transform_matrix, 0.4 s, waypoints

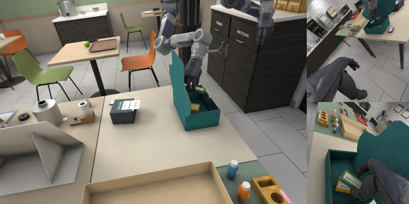R 650 -284 910, 0 -2 -100, 68 -73 1, 29, tips 15 15 124, 24 60 126, 6 59 126, -10 43 56, -22 42 51. L 423 220 1000, 0 0 -100, -87 50 0, 70, tips 15 -4 125, 24 -89 126, 6 -89 125, -10 -40 66, -21 -40 59. Base. Camera 1343 -591 1363, -81 12 -57, 22 97 -11
right matrix: 0.729 0.685 0.002 0.650 0.684 -0.729 -0.019 -0.284 -0.011 0.015 -1.000 0.910; gripper: 0.029; thumb: 0.015 0.015 0.124; index: 0.024 0.060 0.126; middle: 0.006 0.059 0.126; ring: -0.010 0.043 0.056; little: -0.022 0.042 0.051
left matrix: -0.500 -0.866 -0.003 0.423 -0.866 0.500 -0.005 0.220 0.005 0.000 -1.000 1.000; gripper: 0.070; thumb: 0.015 -0.004 0.125; index: 0.024 -0.089 0.126; middle: 0.006 -0.089 0.125; ring: -0.010 -0.040 0.066; little: -0.021 -0.040 0.059
base: 0.000 0.000 0.000

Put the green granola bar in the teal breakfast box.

right matrix: 0.764 0.645 0.012 0.660 0.645 -0.764 -0.017 -0.290 -0.002 0.021 -1.000 0.908; gripper: 0.015; thumb: 0.016 0.029 0.122; index: 0.023 0.053 0.123; middle: 0.006 0.053 0.122
left matrix: -0.500 -0.866 -0.003 0.423 -0.866 0.500 -0.004 0.220 0.005 0.000 -1.000 1.000; index: 0.024 -0.090 0.126
